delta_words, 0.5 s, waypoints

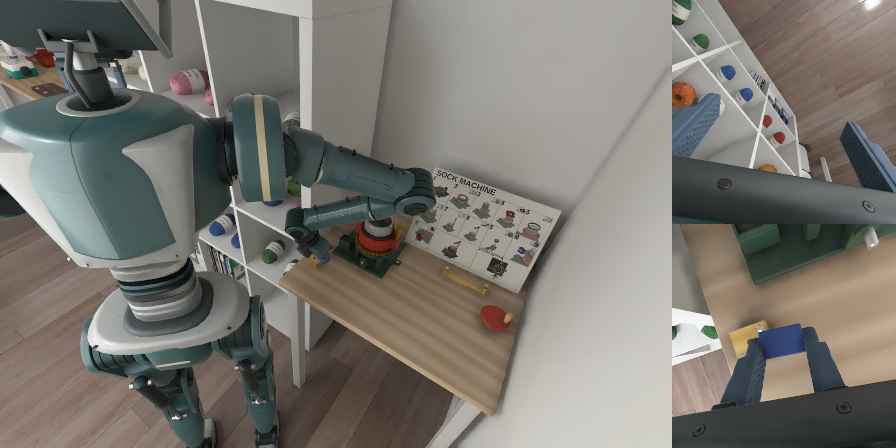R -1 729 697, 31 89 33, 75 -2 -66, 34. L -613 345 888, 0 100 0, -98 0 -20, 110. Base. Camera 801, 4 65 76, 100 -6 0

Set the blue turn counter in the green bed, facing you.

R right 71 up 12 away 92 tipaway 1 ccw 7 tipright 4 close 34 L right 0 B500500500
